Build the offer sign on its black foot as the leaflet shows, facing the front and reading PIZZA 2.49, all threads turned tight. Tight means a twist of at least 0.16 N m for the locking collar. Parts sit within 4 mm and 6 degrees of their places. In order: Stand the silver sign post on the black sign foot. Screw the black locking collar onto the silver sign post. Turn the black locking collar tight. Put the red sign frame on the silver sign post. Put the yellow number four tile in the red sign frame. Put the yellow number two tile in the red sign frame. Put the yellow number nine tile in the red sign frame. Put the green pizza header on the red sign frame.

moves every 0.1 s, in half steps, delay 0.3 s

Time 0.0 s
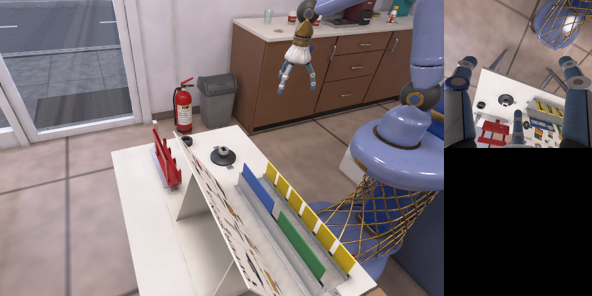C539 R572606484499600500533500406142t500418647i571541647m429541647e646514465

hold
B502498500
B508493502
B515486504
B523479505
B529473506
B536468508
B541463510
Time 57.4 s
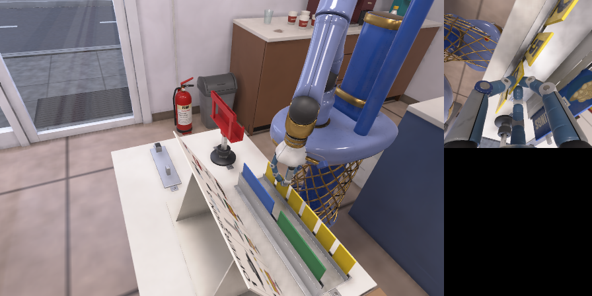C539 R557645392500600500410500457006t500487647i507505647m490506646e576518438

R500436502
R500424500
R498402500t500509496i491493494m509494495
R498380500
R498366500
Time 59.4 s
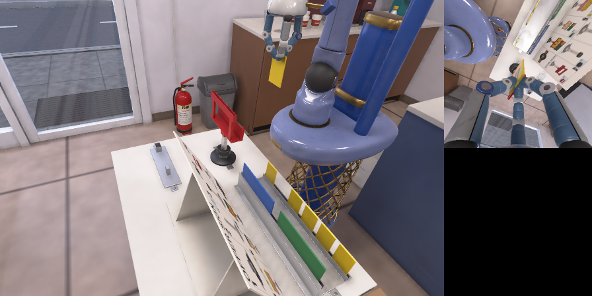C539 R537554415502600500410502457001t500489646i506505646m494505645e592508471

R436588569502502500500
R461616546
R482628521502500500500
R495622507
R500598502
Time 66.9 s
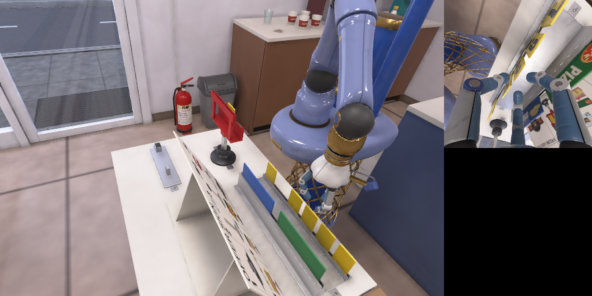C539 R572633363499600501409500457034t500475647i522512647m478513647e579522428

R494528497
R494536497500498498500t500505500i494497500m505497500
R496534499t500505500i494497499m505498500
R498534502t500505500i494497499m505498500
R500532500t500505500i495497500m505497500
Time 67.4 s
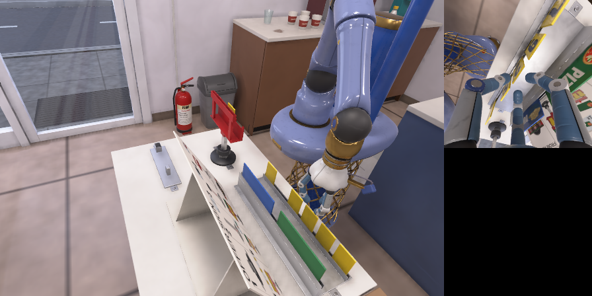C539 R572636363499600500409500457028t500478647i519511647m481511647e578524427

R500520500t500505500i496498500m505497500
Rt500505500i496498500m505497500
Rt500505500i495497500m505497500
R500500500t500505500i495497500m505497500
Rt500500499i495497500m503498500
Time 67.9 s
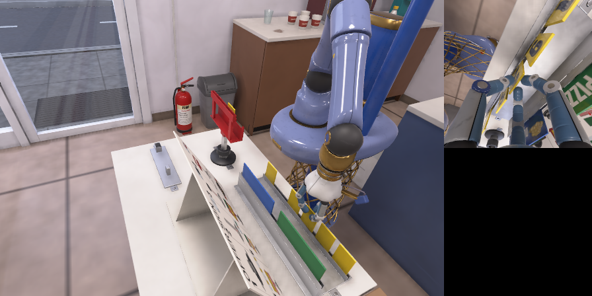C539 R571645363500600500410500457013t500485647i512507647m487507647e577527423

Rt500502499i496497499m502498499
Rt500505497i495496496m505496496
Rt500510496i493494494m509494494
Rt500511495i491493493m511493493
hold
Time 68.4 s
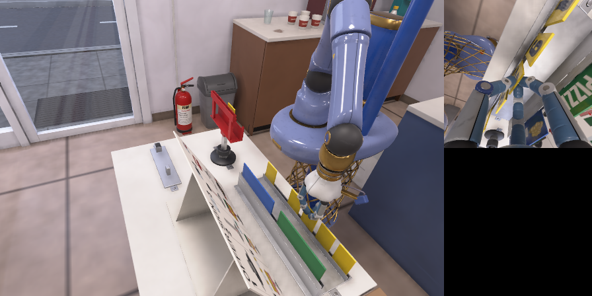C539 R571645363500600500410500457005t500487647i507505648m492505648e577527423

R500496500m509493494
R500478500
R500456500i491492494
R500438500
R500426500
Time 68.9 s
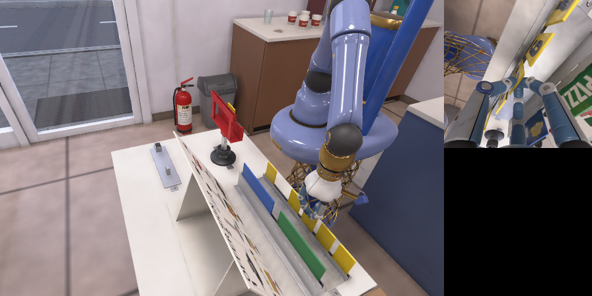C539 R571644363500600500410500457001t500489647i506505646m494505646e577527423

R500406500
R498386500i492492494m508492494
R498372500
R500366498502502498500
R500364498
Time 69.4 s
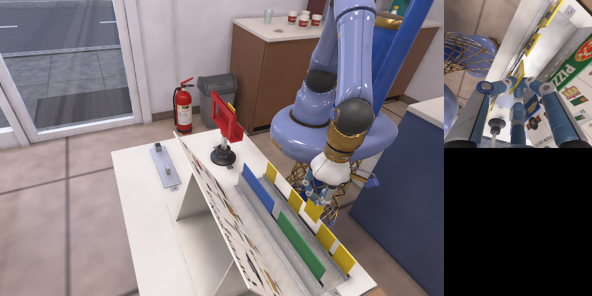C539 R571627363500600500410500457001t500489647i506505646m494505646e579521431

R500364500
R498364500
R498366502502500498500m507492495
R488370512
R474384530i490494494m510494494
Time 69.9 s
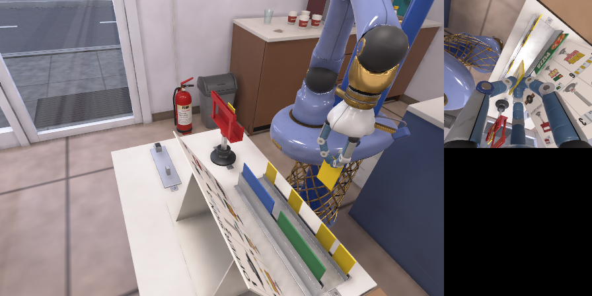C539 R571593363501600500410500457001t500489647i506504646m494504646e583515442

R450426562502500498500
R428472590
R417508604
R417528604502502498500
R417540602
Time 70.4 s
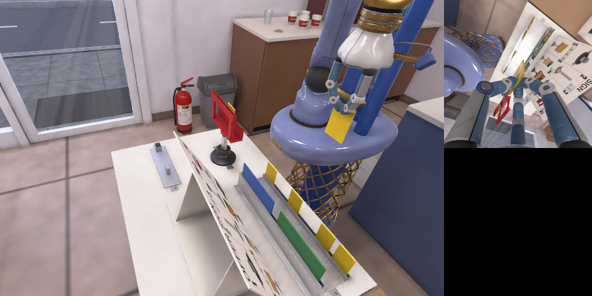C539 R564563372502600500410502457001t500489647i506505646m494505646e585511451

R419546603502500498500
R419548603
R420548601
R420550601502500500500
R424552600
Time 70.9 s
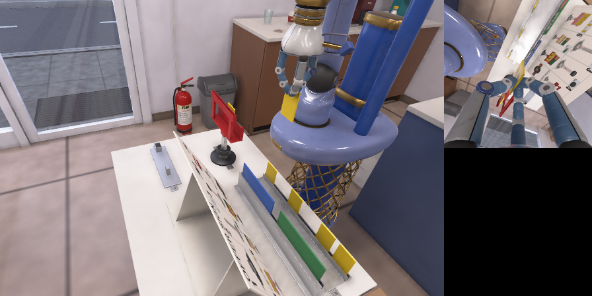C539 R545570396503600501410503457001t500489647i506505646m494505646e588509463

R430558591502500500500
R441562574
R460560549502500500500
R481552525
R494532509
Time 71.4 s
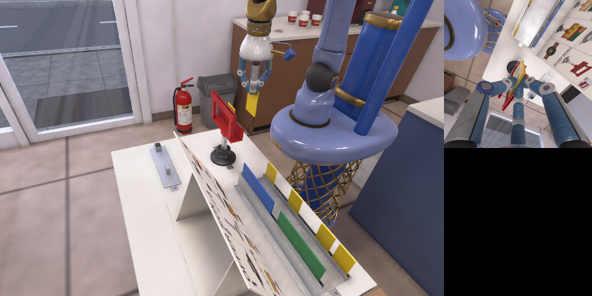C539 R525584421504600501410504457001t500489647i506505646m494505646e588509468

hold
hold
hold
hold
hold
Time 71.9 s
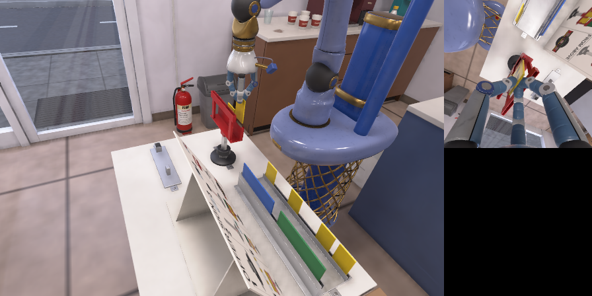C539 R520594429504600502410504457001t500489647i506505646m494505646e585509467

R498502500
R498506498500502498500
R498510498502504498500
R498510500
R498510500
R500510500
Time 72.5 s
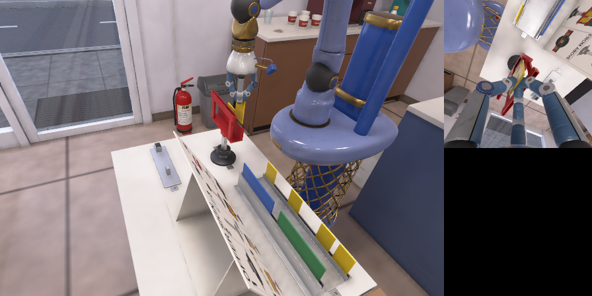C539 R519595428504600502409505458001t500489647i506505646m494505646e584509466

R500512500
R500512500
R500510500
R500510500
R502510500498500502500
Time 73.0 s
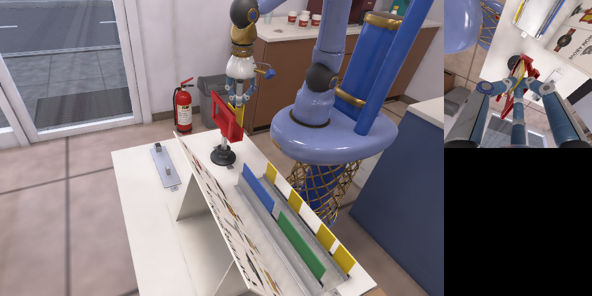C539 R519598428504600503409505459001t500489647i506505646m494505646e583509465

R502510500497500506500
R502510502496500509500
R502510500496500511500
R502510500493500513500
R502510500493500513500
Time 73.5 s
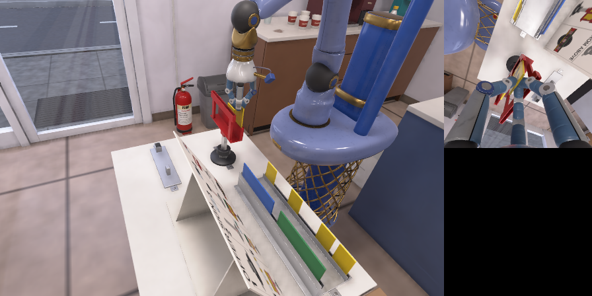C539 R519601428502600501409502459001t500489647i506505646m494505646e583509466

R502510502494500511500
R502510502496500509500
R502510502496500509500
R502510500496500511500
R502510500494500511500
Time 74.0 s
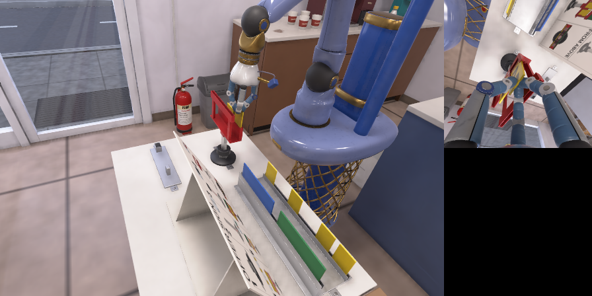C539 R519604428492600496409491459001t500490646i506505646m494505646e588508469

R502510500496500509500
R500510500497500506500
R500510500
R500512500
R500512500
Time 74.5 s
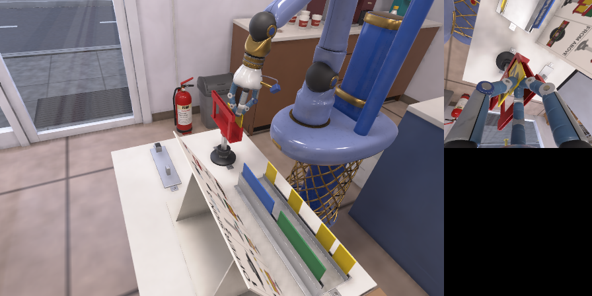C539 R520607428483598493410481460001t500490646i506505646m494505646e592508471

R500512500
R500510500
R500508500
hold
R500498500
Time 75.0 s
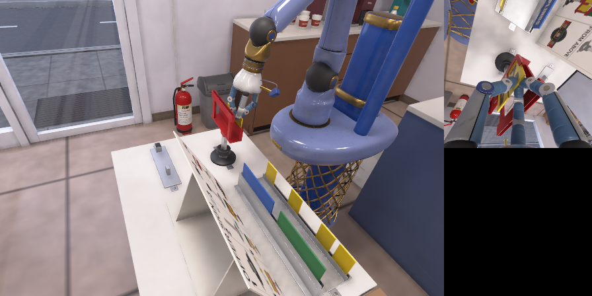C539 R520610428483598492410481460001t500490646i506505646m494505646e591508471

R500498502
hold
Rt500508496i490492493m510492493
hold
hold
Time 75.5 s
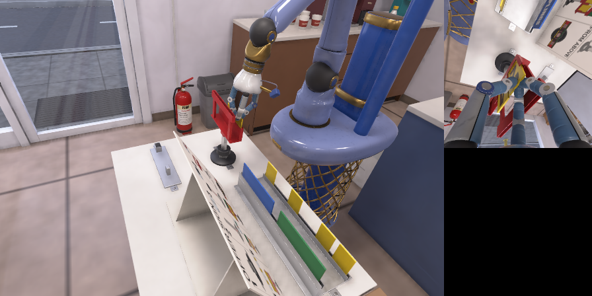C539 R520610428483598492410481460001t500490646i506506646m494505646e591508471

Rt500507497i491493494m509493494
Rt500503499i496497498m504497498
Rt500499500i501500500m499500500
Ri501501500m499501500
Rt500498500i501501500m498501500
R500498500t500498500i502501500
R502484500t500496500i504502500m497501500
R506466501t500490500i511505500m491504500
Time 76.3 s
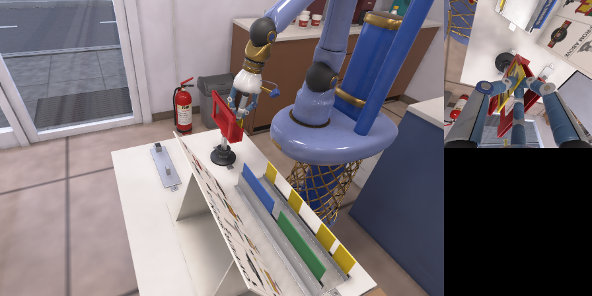C539 R520610428483598492410481460004t500488647i507506647m493506647e591508471

R509456494t500488500i513506500m487506500
R516458479502500498500t500491500i511504500
R536480450503500496500
R558508421503500494500
R572526402501500494500
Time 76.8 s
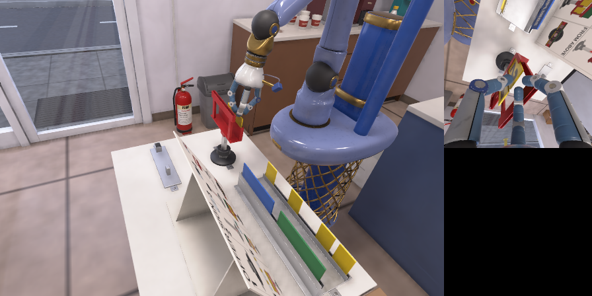C539 R521604428482598492410481460022t500479647i515510647m486509646e594508473

R578532391501498492500
R582532389501498492500
R582534387501498492500
R582534387501500492500
R582534387501500492500
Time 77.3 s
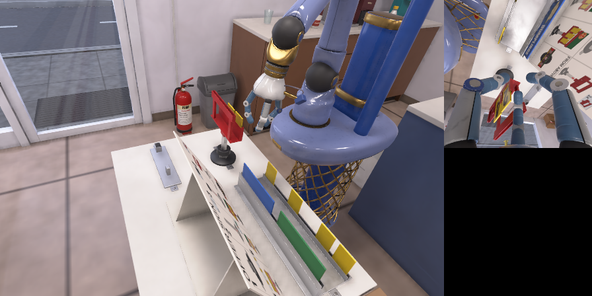C539 R536605408487599495410486459034t500475647i522512647m479513647e591508467

R582532387501498492500
R582532387501498494500
R582536387499500494500
R582540389500500492500
R574550398500500492500
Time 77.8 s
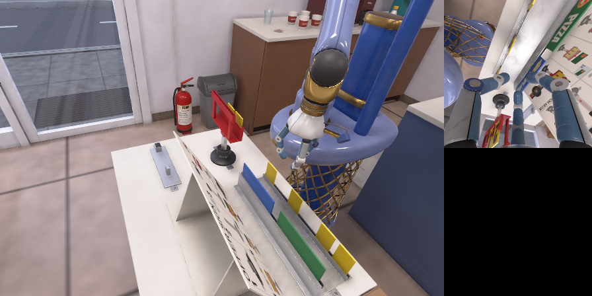C539 R557614379493600498410493458034t500475647i522512647m479513647e582513449

R563560412501498494500
R541564443499498496500
R519558473
R503534493
R500514498
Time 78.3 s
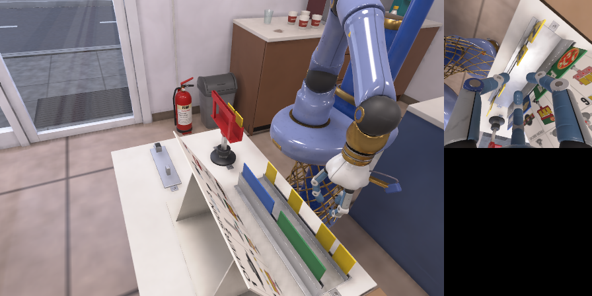C539 R577625352499600501409499458034t500475647i522512647m479513647e579525424

hold
hold
R494512499t500503500i497499500m502498500
R492528499t500505500i495497500m504497500
R492536499t500505500
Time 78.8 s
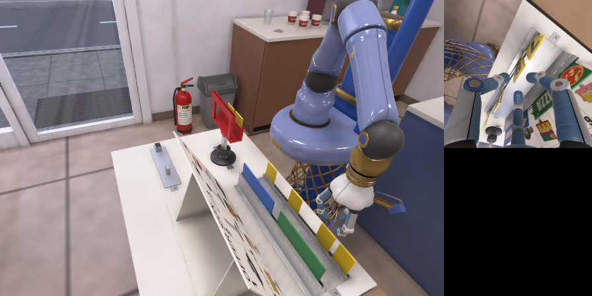C539 R580634348500600500410500457034t500475647i522512647m479513647e579530419

R494536499t500505500i495497500m504497500
R498534500t500505500i495497500m504497500
R500532500t500505500i495497500m505498500
R500520500t500505500i495497500m505498500
Rt500505500i495497500m505498500
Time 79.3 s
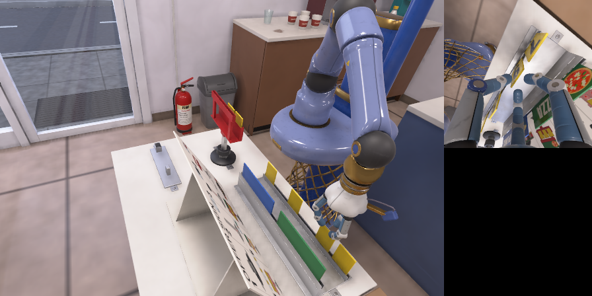C539 R578640348500600500410500457024t500480647i517510647m482510647e578532416

Rt500505500i495497500m505497500
Rt500505500i495497500m505497500
Rt500501500i499499500m505497500
Ri500499499m505497499
Rm506496499
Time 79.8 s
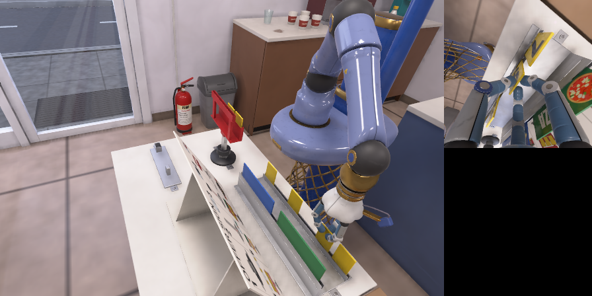C539 R578644348500600500410500457009t500488647i510506647m489507647e577534414

Rt500506498i494496497m503497498
Rt500510496i490494495m506496496
Rt500512494i487492493m508494493
R500496500m509493493
R500478500i491492494
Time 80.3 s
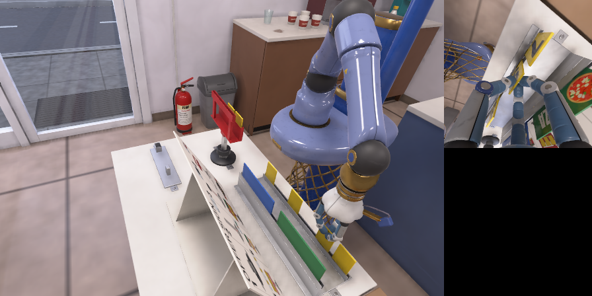C539 R578644348500600500410500457004t500488647i509505647m494505647e577534414

R500458502
R497442506
R491434513502500498500
R475424534
R461416558
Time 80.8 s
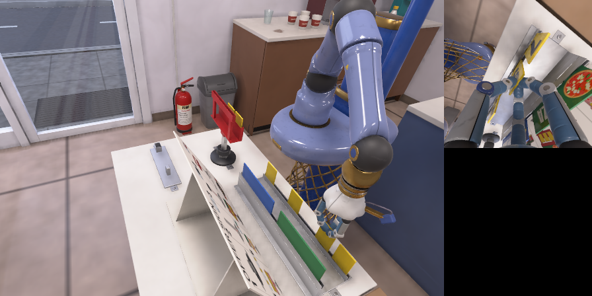C539 R578640348500600499410499457001t500490647i506505646m494505646e578532416

R446420579
R440428590502500498500
R435438598t500510495i492491495m508492494
R432442601502500498500
R432444603
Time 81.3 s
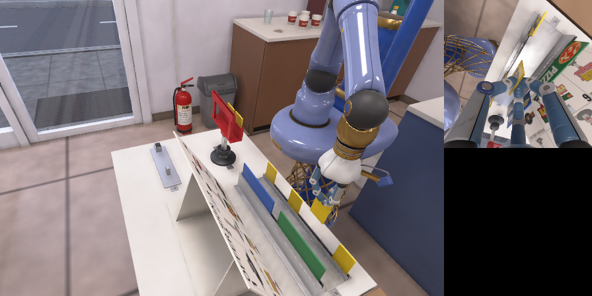C539 R571621359500600500410500457001t500490647i506505646m494505646e578521431

R432444603502502498500
R432446603
R432446601
R432446601502500498500
R430444603
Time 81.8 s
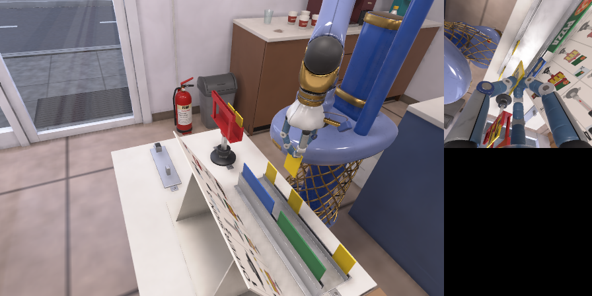C539 R554605385501600499409501457001t500489647i506504646m494504646e582511454

R430444603504500499500
R430446603504500499500
R430446603i493491495
R430448603502502498500
R429452605i490493493m510494493
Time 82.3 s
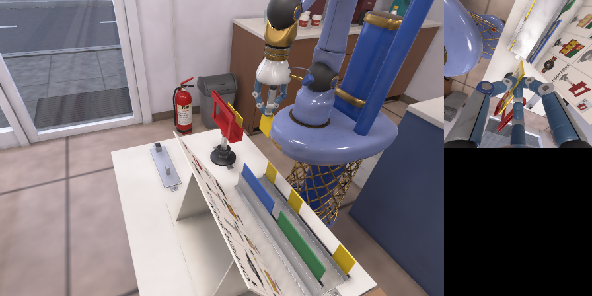C539 R536591411502600500409502458001t500489647i506504646m494504646e590508468

R427458606
R427476606502500498500
R430502603
R447546577
R469578547504500501500
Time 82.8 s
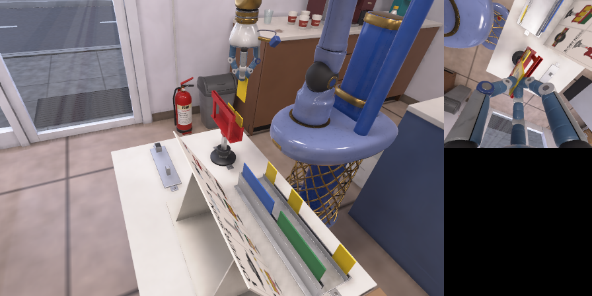C539 R518578438503600500409503458001t500489647i506504646m494505646e590508471

R488580520
R497562507
R500536502
hold
hold
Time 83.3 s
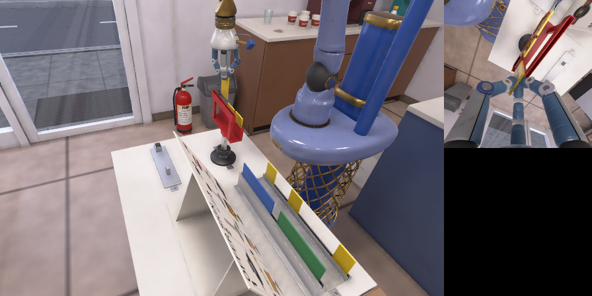C539 R507590455505600501409505458001t500489647i506505646m494505646e582509469

hold
R500502500500502500500
R502506502500504502500
R504510503500504502500
R504510503
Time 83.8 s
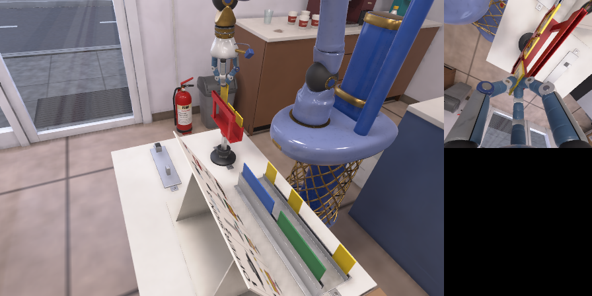C539 R507594455504600502409505459001t500489647i506504646m494505646e581509469

R502510500
R500512500
R500512500
R500512500
R500510500498500502500
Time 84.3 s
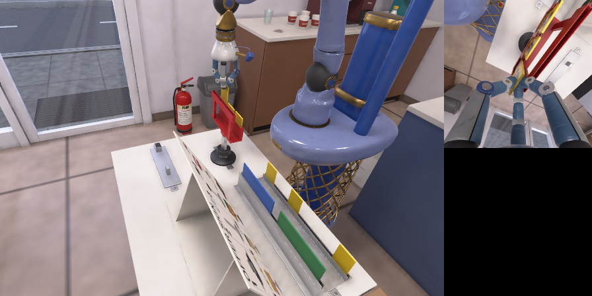C539 R507597456504600502408504461001t500489647i506504646m494505646e581509469

R502510500497500504500
R502510500497500507500
R502510500496500509500
R502512500496500511500
R502512502495500513500
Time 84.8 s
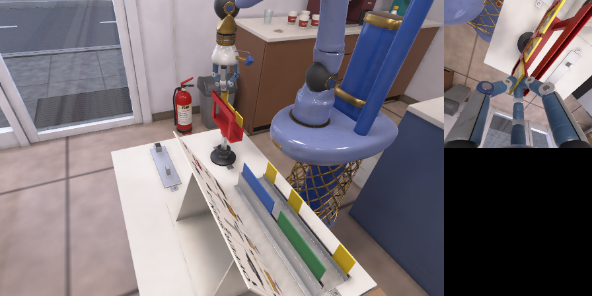C539 R507600455502600500408502460001t500489647i506504646m494505646e581509469

R502510500495500513500
R502510500494502511500
R500512500494500511500
R502512502496500511500
R502510500496500511500
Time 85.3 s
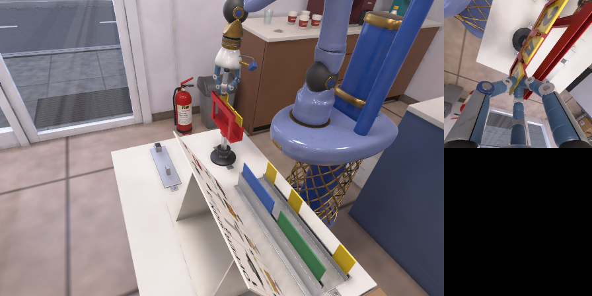C539 R508603455491600496409491461001t500489647i506505646m494505646e586509471

R502510500496500511500
R500512500497500507500
R500512500
R500512500
R500512500
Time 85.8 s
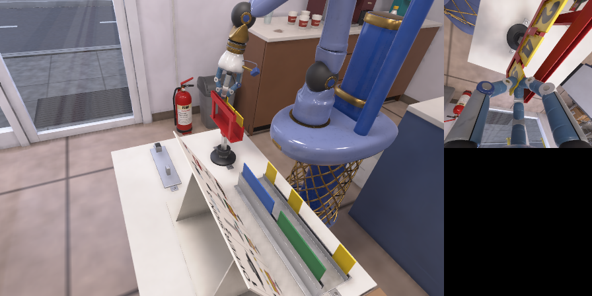C539 R508606455482598492410480461001t500490647i506505646m494505646e591508473

R500512500i491492494m510492494
R500512500
R500508502
hold
R500500498
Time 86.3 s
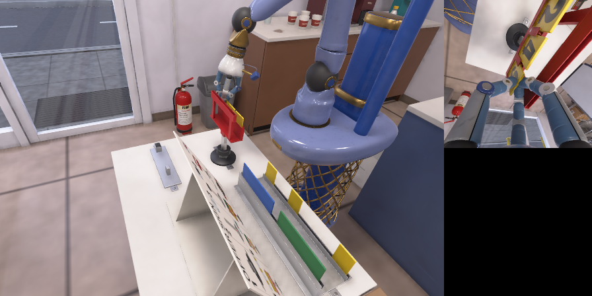C539 R508609455481598492410480462001t500490647i506505646m494505646e590508473

hold
hold
R500500500
hold
hold
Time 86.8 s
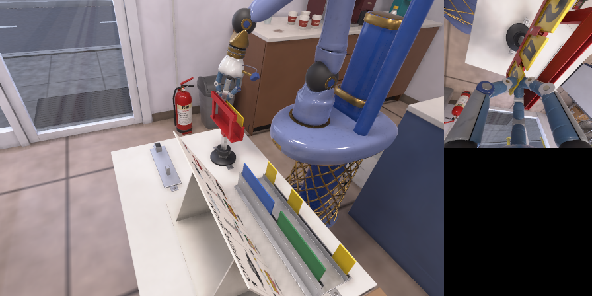C539 R508610456481598492410480462001t500490647i506505646m494505646e589508473

Rt500508496i492493495m509493494
Rt500503499i497497498m504497498
Rt500499500i501500500m499500500
Rt500499500i501501500m499501500
Rt500498500i501501500m498501500
R500498500t500498500i502501500m498501500
R502484502t500496500i504502500m495502500
R504468503t500490500i510504500m489505500
R504456501t500488500i513506500m487506500
R505448493t500492500
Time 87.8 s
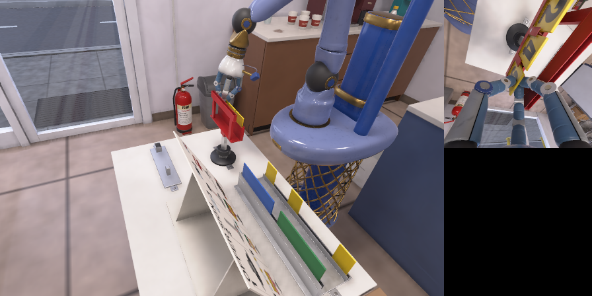C539 R508609456481598492410480462007t500487647i508507647m492507647e589508473

R511442474500500498500m494502500
R520440449501500496500
R532458417503498494500
R543482392503498494500
R547506379501500494500
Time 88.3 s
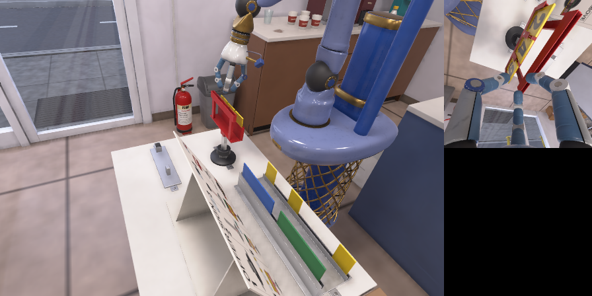C539 R510596452482598492410480462033t500475647i521512647m479513647e596508475

R549520379501500494500
R549530381501498494500
R549534379501498494500
R549536379501498494500
R547534381501498494500
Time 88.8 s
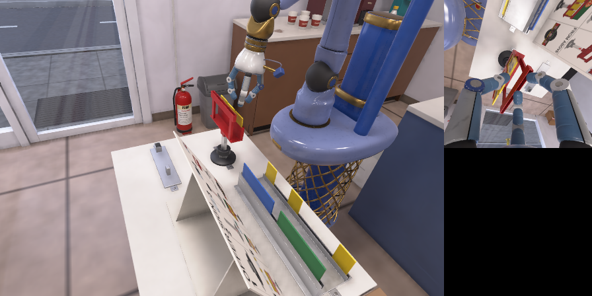C539 R522595424486599495409485461034t500475647i522513647m478512647e595508472

R547534381499498494500
R549536381499498494500
R549536379
R549536379501498496500
R549536379501498494500
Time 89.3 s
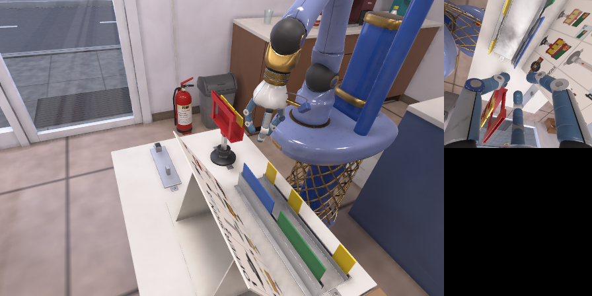C539 R534604393491600497409491459034t500475647i522513647m478512647e582510460

R547538379501500494500
R547538379499500494500
R549538381499498496500
R546538389499498496500
R541540402499498496500
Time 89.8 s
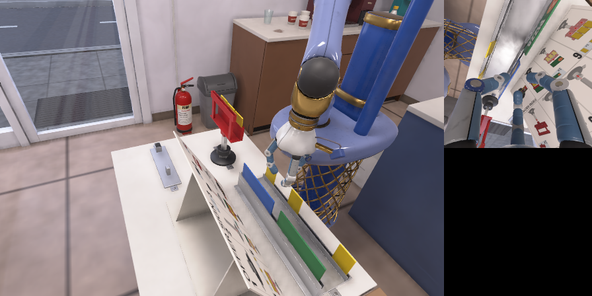C539 R547613362496600500409496459034t500475647i522513647m478512647e571519438

R527546434
R513548466498500498500
R502532488
hold
hold
